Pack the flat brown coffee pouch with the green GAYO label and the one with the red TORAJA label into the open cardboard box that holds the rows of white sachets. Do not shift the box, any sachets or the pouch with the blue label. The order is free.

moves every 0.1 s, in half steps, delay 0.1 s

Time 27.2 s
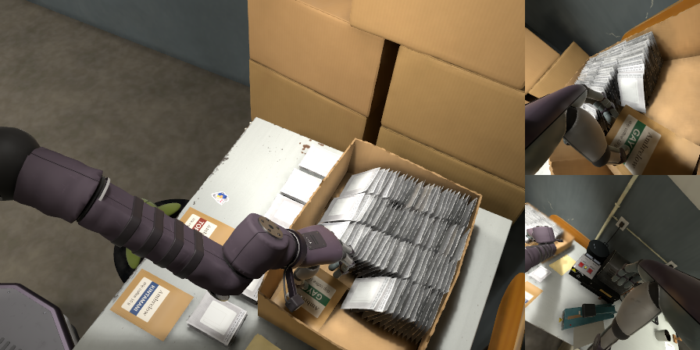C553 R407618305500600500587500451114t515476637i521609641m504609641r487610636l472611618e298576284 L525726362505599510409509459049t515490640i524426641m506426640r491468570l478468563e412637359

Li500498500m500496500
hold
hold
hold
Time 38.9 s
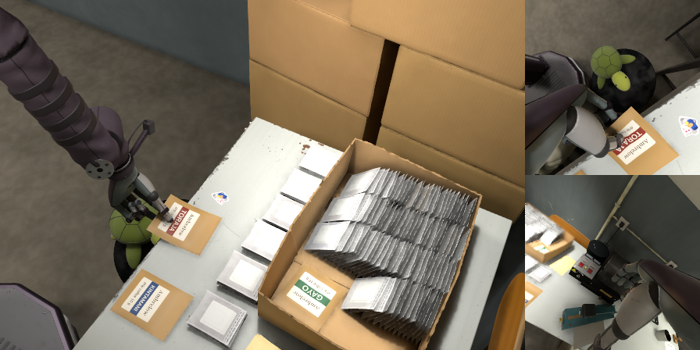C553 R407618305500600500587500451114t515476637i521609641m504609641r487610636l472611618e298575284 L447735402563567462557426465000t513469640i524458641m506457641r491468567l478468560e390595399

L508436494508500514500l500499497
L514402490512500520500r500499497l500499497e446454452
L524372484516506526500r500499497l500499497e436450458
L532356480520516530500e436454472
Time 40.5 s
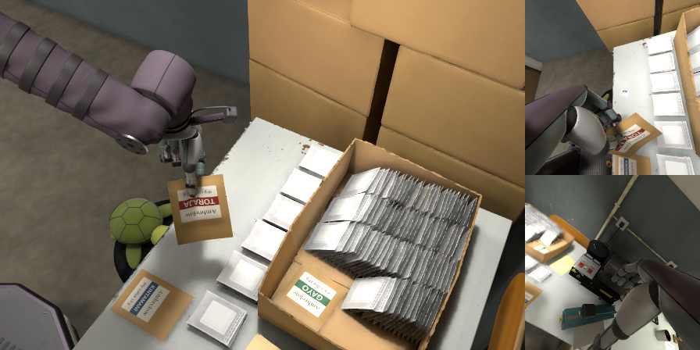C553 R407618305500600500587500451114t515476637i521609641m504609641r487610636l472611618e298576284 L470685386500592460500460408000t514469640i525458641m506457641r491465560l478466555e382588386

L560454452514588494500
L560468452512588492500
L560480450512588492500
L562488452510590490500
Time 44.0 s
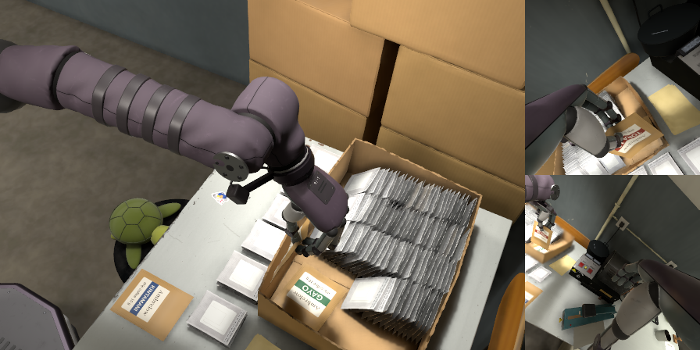C553 R407618305500600500587500451114t515476637i521609641m504609641r487610636l472611618e298575284 L515680354488599507414486549000t514469640i525458641m506458641r491465560l478466555e409619383

hold
hold
hold
hold
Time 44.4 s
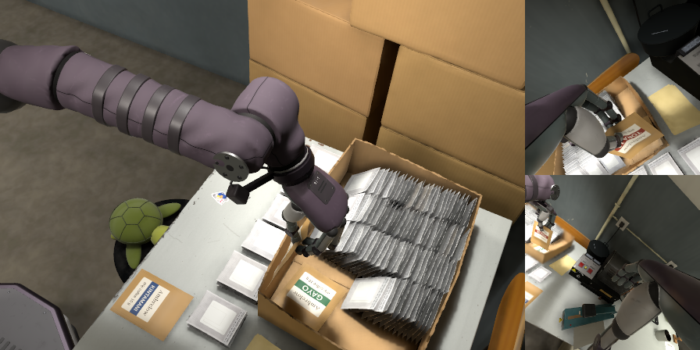C553 R407618305500600500587500451114t515476637i521609641m504609641r487610636l472611618e298575284 L515680354488599507414486549000t514469640i525458641m506458641r491465560l478466555e409619383

hold
hold
hold
hold
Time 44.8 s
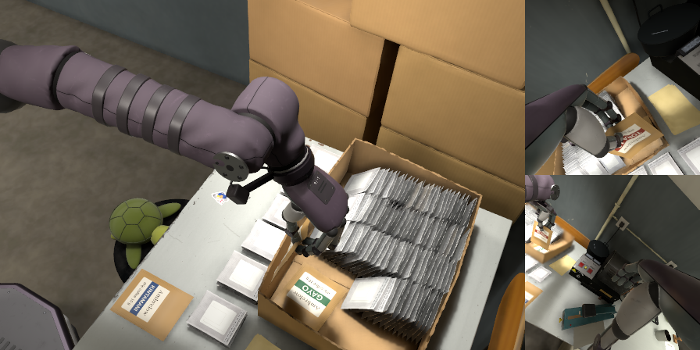C553 R407618305500600500587500451114t515476637i521609641m504609641r487610636l472611618e298575284 L515680354488599507414486549000t514469640i525458641m506458641r491465560l478466555e409619383

hold
hold
hold
hold
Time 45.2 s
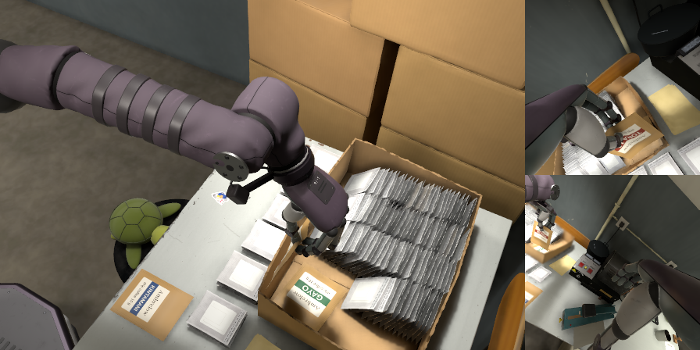C553 R407618305500600500587500451114t515476637i521609641m504609641r487610636l472611618e298575284 L515680354488599507414486549000t514469640i525458641m506458641r491465560l478466555e409619383

hold
hold
hold
hold
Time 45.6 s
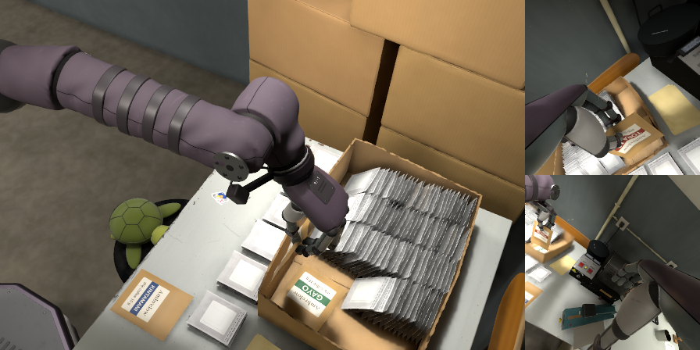C553 R407618305500600500587500451114t515476637i521609641m504609641r487610636l472611618e298575284 L515680354488599507414486549000t514469640i525458641m506458641r491465560l478466555e409619383

hold
hold
hold
hold
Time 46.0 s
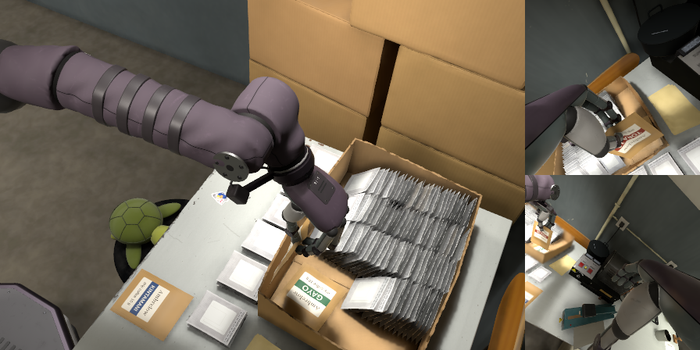C553 R407618305500600500587500451114t515476637i521609641m504609641r487610636l472611618e298575284 L515680354488599507414486549000t514469640i525458641m506458641r491465560l478466555e409619383

hold
hold
hold
hold
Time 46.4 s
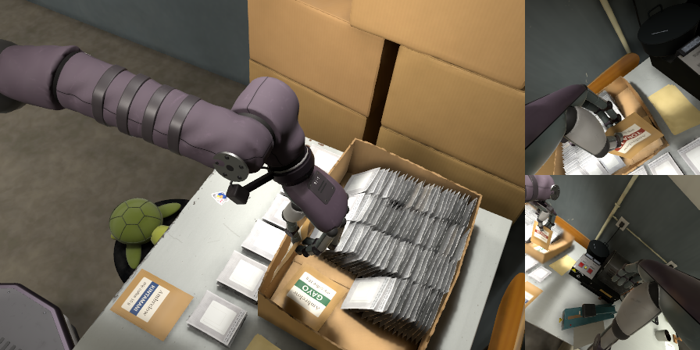C553 R407618305500600500587500451114t515476637i521609641m504609641r487610636l472611618e298575284 L515680354488599507414486549000t514469640i525458641m506458641r491465560l478466555e409619383

hold
hold
hold
hold
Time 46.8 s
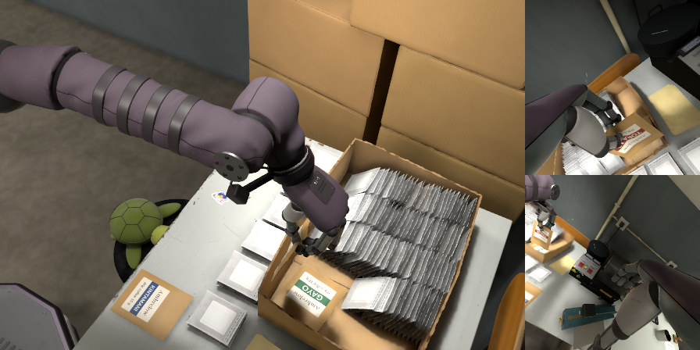C553 R407618305500600500587500451114t515476637i521609641m504609641r487610636l472611618e298575284 L515680354488599507414486549000t514469640i525458641m506458641r491465560l478466555e409619383

hold
hold
hold
hold
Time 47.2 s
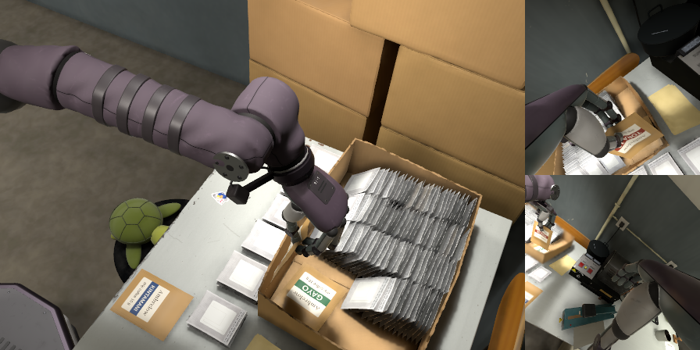C553 R407618305500600500587500451114t515476637i521609641m504609641r487610636l472611618e298575284 L515680354488599507414486549000t514469640i525458641m506458641r491465560l478466555e409619383

hold
hold
hold
hold
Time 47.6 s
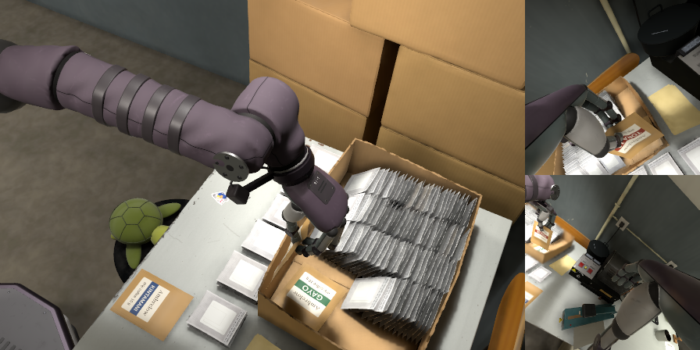C553 R407618305500600500587500451114t515476637i521609641m504609641r487610636l472611618e298575284 L515680354488599507414486549000t514469640i525458641m506458641r491465560l478466555e409619383

hold
hold
hold
hold
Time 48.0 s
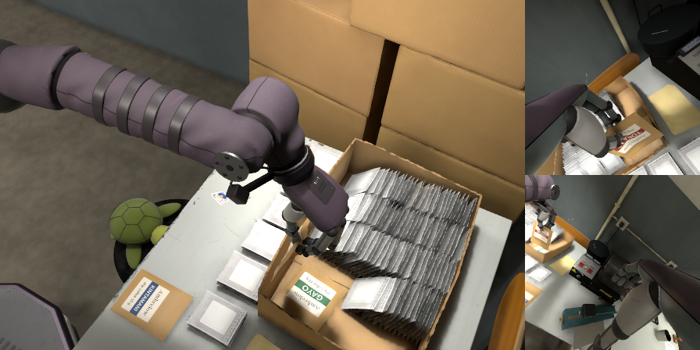C553 R407618305500600500587500451114t515476637i521609641m504609641r487610636l472611618e298575284 L515680354488599507414486549000t514469640i525458641m506458641r491465560l478466555e409619383

hold
hold
hold
hold
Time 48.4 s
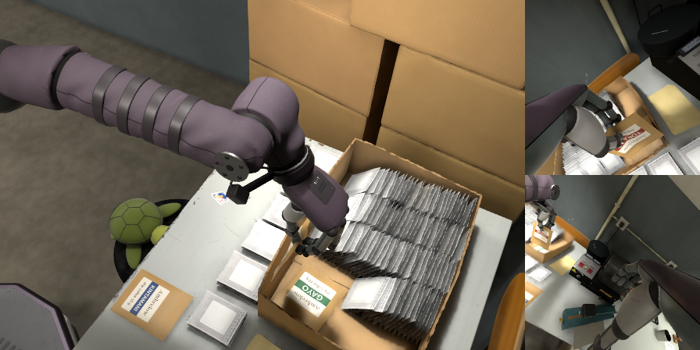C553 R407618305500600500587500451114t515476637i521609641m504609641r487610636l472611618e298575284 L515680354488599507414486549000t514469640i525458641m506458641r491465560l478466555e409619383

hold
hold
hold
hold
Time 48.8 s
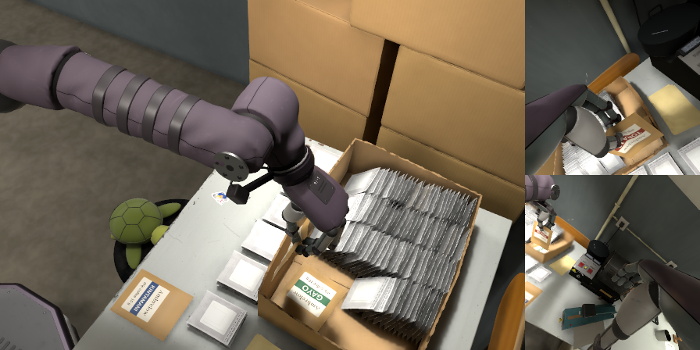C553 R407618305500600500587500451114t515476637i521609641m504609641r487610636l472611618e298575284 L515680354488599507414486549000t514469640i525458641m506458641r491465560l478466555e409619383

hold
hold
hold
hold
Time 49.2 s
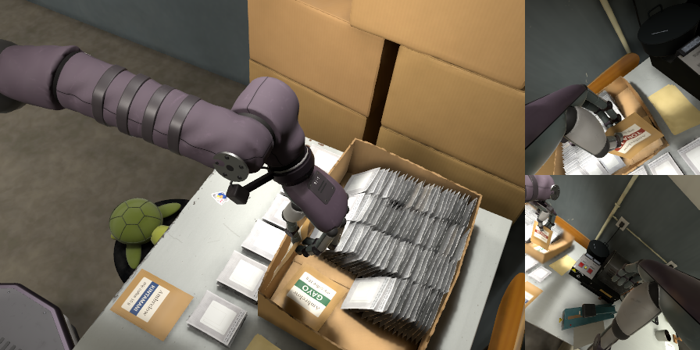C553 R407618305500600500587500451114t515476637i521609641m504609641r487610636l472611618e298575284 L515680354488599507414486549000t514469640i525458641m506458641r491465560l478466555e409619383

hold
hold
hold
hold
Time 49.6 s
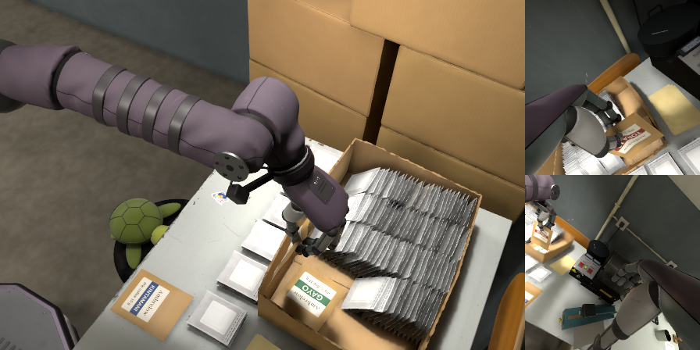C553 R407618305500600500587500451114t515476637i521609641m504609641r487610636l472611618e298575284 L515680354488599507414486549000t514469640i525458641m506458641r491465560l478466555e409619383

hold
hold
hold
hold
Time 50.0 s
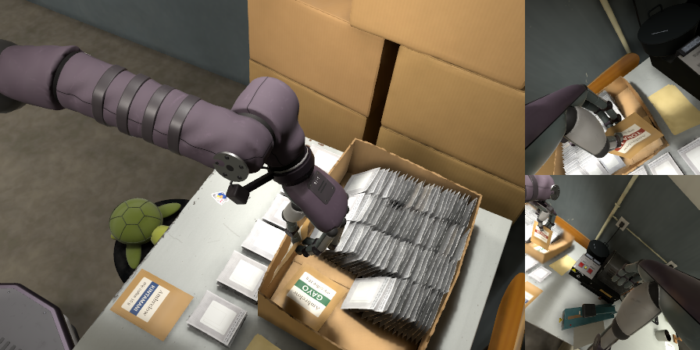C553 R407618305500600500587500451114t515476637i521609641m504609641r487610636l472611618e298575284 L515680354488599507414486549000t514469640i525458641m506458641r491465560l478466555e409619383

hold
hold
hold
hold
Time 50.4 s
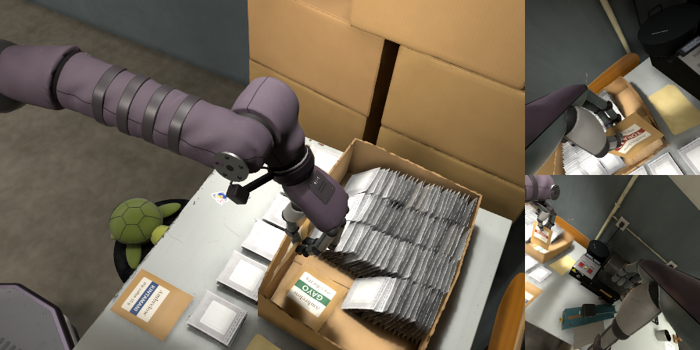C553 R407618305500600500587500451114t515476637i521609641m504609641r487610636l472611618e298575284 L515680354488599507414486549000t514469640i525458641m506458641r491465560l478466555e409619383

hold
hold
hold
hold
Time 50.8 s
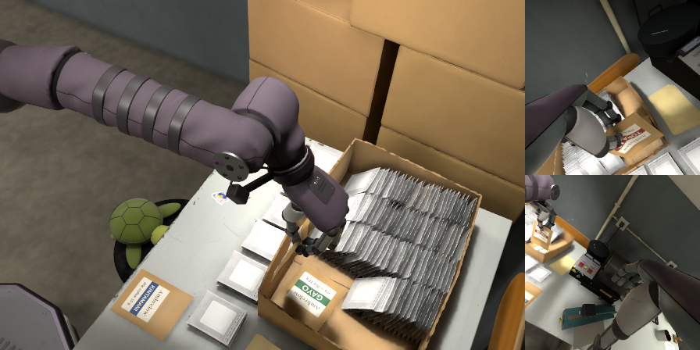C553 R407618305500600500587500451114t515476637i521609641m504609641r487610636l472611618e298575284 L515680354488599507414486549000t514469640i525458641m506458641r491465560l478466555e409619383

hold
hold
L502518506500502498500
L506544510500504496500
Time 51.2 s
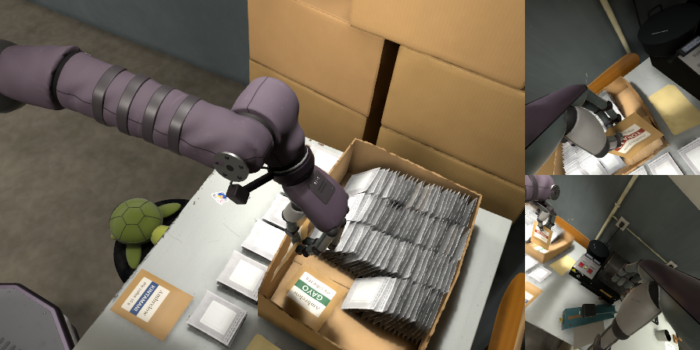C553 R407618305500600500587500451114t515476637i521609641m504609641r487610636l472611618e298575284 L515680354488599507414486549000t514469640i525458641m506458641r491465560l478466555e409619383

L508584514500506492500
L506612514502506492500
L502622510502506492500
L498618506500504494500
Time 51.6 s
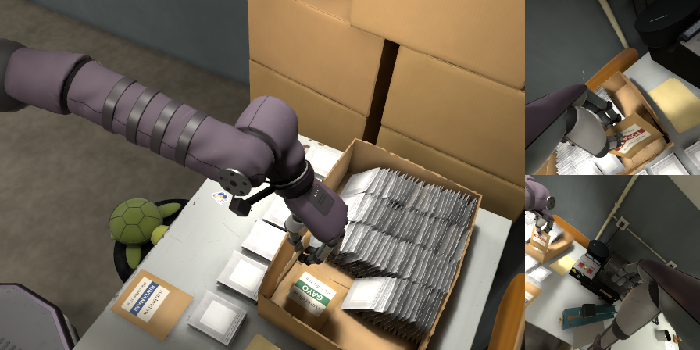C553 R407618305500600500587500451114t515476637i521609641m504609641r487610636l472611618e298576284 L516692356491599507415489551000t514469640i525458641m506458641r491465560l478466555e410621385

L502596500498502492500
L510574492494500490500
L524552484492500484500
L534538478488500480500
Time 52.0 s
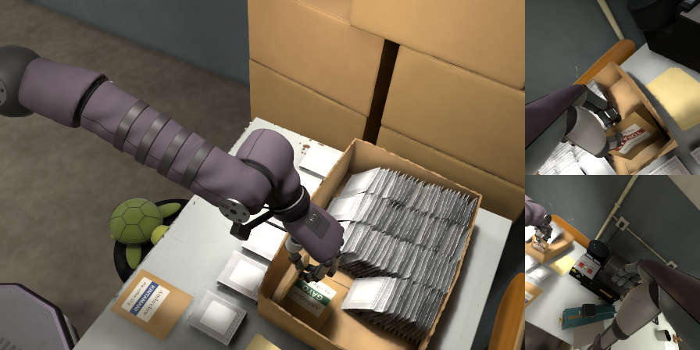C553 R407618305500600500587500451114t515476637i521609641m504609641r487610636l472611618e298575284 L518707356495600506415493553000t514469640i525458641m506458641r491465560l478466555e412624386

L540528474486500478500
L542526472486500478500
L542526472488500478500
L538530474490500482500
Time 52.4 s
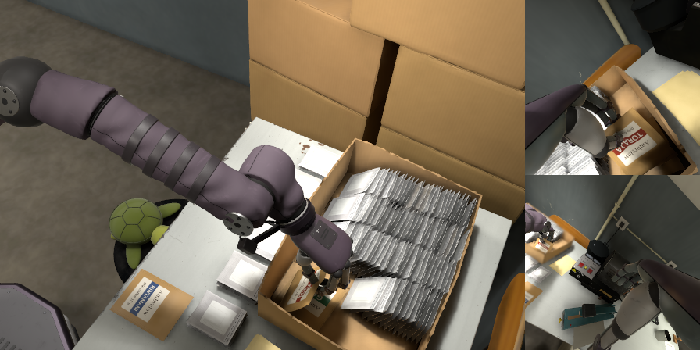C553 R407618305500600500587500451114t515476637i521609641m504609641r487610636l472611618e298575284 L524712352506600499415505553000t513468640i524458641m506457641r491465560l478466555e414629386

L520540484494500490500
L500548498500500500500
L484546508504500506500
L476538512i498503499
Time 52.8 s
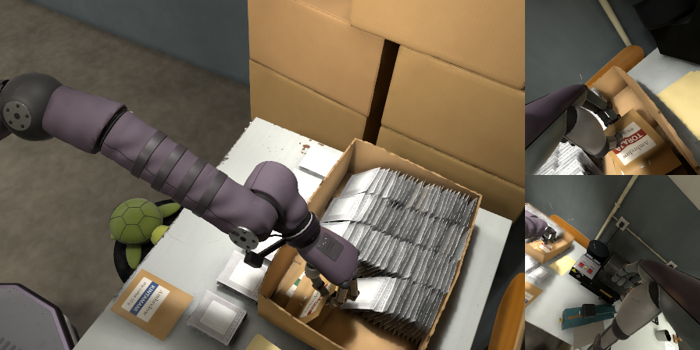C553 R407618305500600500587500451114t515476637i521609641m504609641r487610636l472611618e298575284 L528719349510599497416510553000t513468639i524458640m506457641r491465560l478466555e416635385

L480524510t502497499i499497500m500499499r500501502l500500502
L486514506t502498500i500494500m500496499r500502506l500501505
Lt502512500i501483500m500480499r500503508l500502507
L496502500t501503500i500491499m500491499r500501507
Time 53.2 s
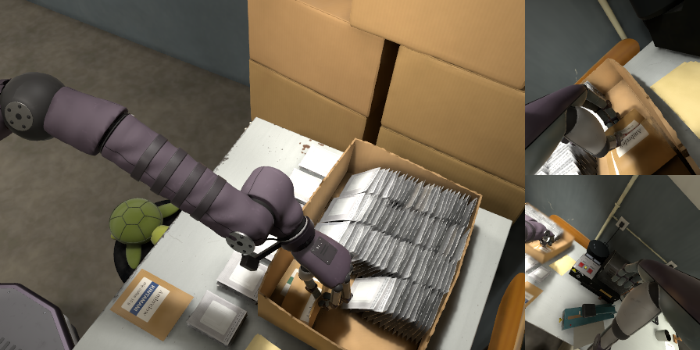C553 R407618305500600500587500451114t515476637i521609641m504609641r487610636l472611618e298575284 L525723351508600498415508553000t515468639i524452641m506453641r491467564l478467558e416636386

L496502500500500498500t500512500i499484499m500485500r500500504l500501503
Lt500520500i499480500m500480500
Lt500522500i500479500m500479500
Li500486500m500487500
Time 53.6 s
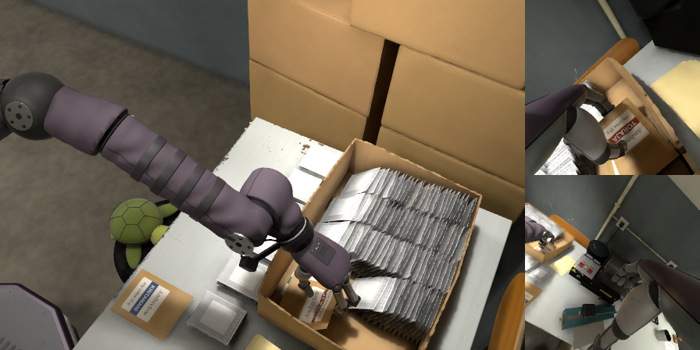C553 R407618305500600500587500451114t515476637i521609641m504609641r487610636l472611618e298576284 L525724351509600498415508553034t515482640i524433640m506433640r491468570l478469562e416636386

Li500494500
hold
hold
hold
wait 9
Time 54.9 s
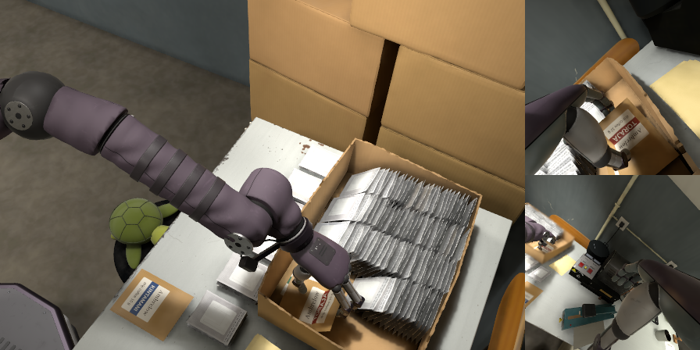C553 R407618305500600500587500451114t515476637i521609641m504609641r487610636l472611618e298575284 L525724351509600498415508553062t515496640i524419641m506420640r491468570l478469563e416635386

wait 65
L500496496
L504496494498500498500
L510496488
L514494484
L516486480498500498500
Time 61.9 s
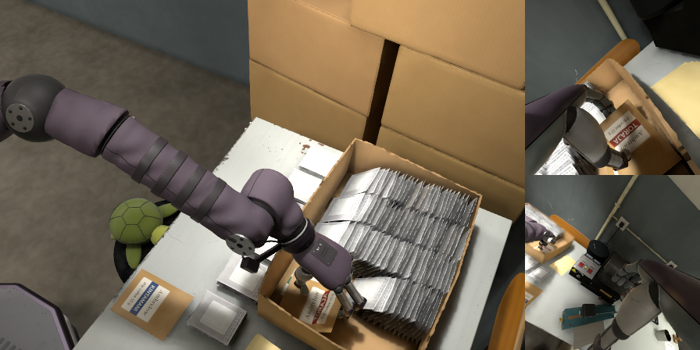C553 R407618305500600500587500451114t515476637i521609641m504609641r487610636l472611618e298575284 L526724350509600498415509553062t515496640i524419641m506420640r491468570l478469563e417636385

L516476478
L512454484
L506430492
L498402500500500502500
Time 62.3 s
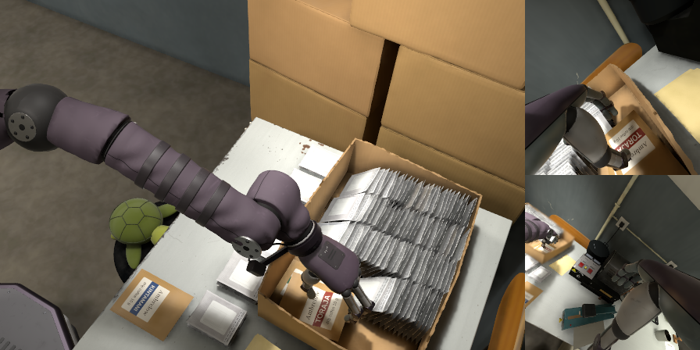C553 R407618305500600500587500451114t515476637i521609641m504609641r487610636l472611618e298575284 L529720347510599497416510553062t515496640i524419641m506420640r491468570l478469563e417639383

L490382506500500506500
L478372512500500510500
L466370522502500512500
L448380534504498514500
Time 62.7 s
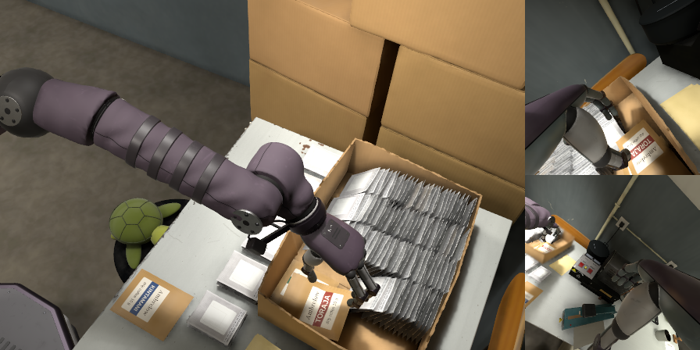C553 R407618305500600500587500451114t515476637i521609641m504609641r487610636l472611618e298575284 L528706348508600497415508553062t515496640i524419641m506420640r491468570l478469563e415632384

L434390548508496516500e460410538
L422402556510496518500
L420414558510494518500
L430430550508496516500
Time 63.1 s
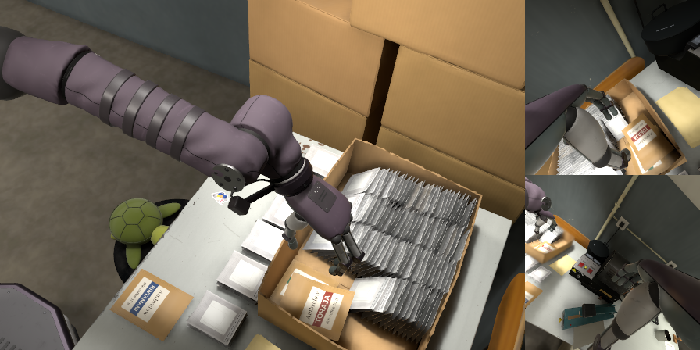C553 R407618305500600500587500451114t515476637i521609641m504609641r487610636l472611618e298575284 L518687355499600500414499551062t515496640i524419641m506420640r491468570l478469563e409618389

L446448538506496512500
L466468522
L480484512
hold
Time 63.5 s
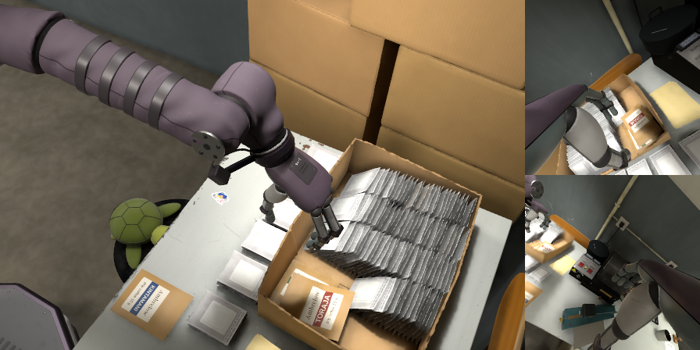C553 R407618305500600500587500451114t515476637i521609641m504609641r487610636l472611618e298575284 L510680361493600503413493549062t515496640i524419641m506420640r491468570l478469563e403609393

hold
hold
hold
hold
